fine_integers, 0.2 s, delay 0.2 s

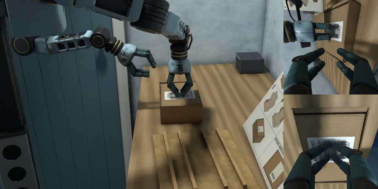R 510 -45 87, 1 0 -100, -93 38 -1, 5, tips 19 -10 131, 19 11 131, -19 11 131, -19 -10 131. L 426 49 164, 75 -30 -59, -55 22 -81, 27, tips 19 22 131, 19 -22 131, -19 -22 131, -19 22 131. Base. Camera 0 -1131 610, 29 87 -40, 94 -33 -5
51041,-4513,8699,-17474,26029,-53,502,1852,-1038,13076,1857,1084,13126,-1857,1084,13110,-1857,-1046,13077,42641,4858,16384,-13590,20050,-10222,2724,1854,2176,13089,1857,-2168,13089,-1857,-2198,13102,-1857,2242,13109,0,0,0

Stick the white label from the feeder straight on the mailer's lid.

49805,-4021,9851,-17492,26047,44,568,1843,-1169,13176,1857,1075,13132,-1857,1042,13158,-1857,-1138,13134,42743,4832,16279,-13587,20043,-10201,2767,1814,2218,13079,1857,-2179,13083,-1857,-2208,13097,-1857,2252,13104,6,22,1
